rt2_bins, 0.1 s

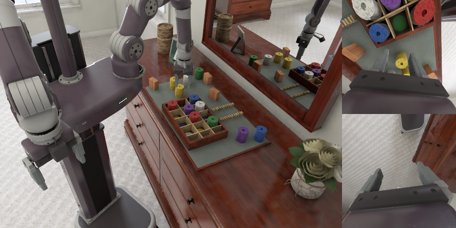R 317 -261 362, 0 0 -100, 0 100 0, 94. L 98 506 123, 2 -1 -100, -84 -54 -1, 55. Base. Camera 761 -384 877, -48 58 -65, 76 65 2

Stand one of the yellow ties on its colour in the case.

0 128 128 128 128 128 128 0 119 135 124 128 128 133 85 128 128 128
